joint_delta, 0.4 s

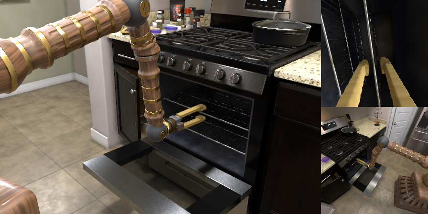R joints 9 73 98 9 -78 -92, 1131 -226 537, 95 -30 -5, 5 -1 100, 36. Camera -202 -693 1196, 81 43 -41, 47 -88 0

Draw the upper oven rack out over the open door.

R500500498500504500500
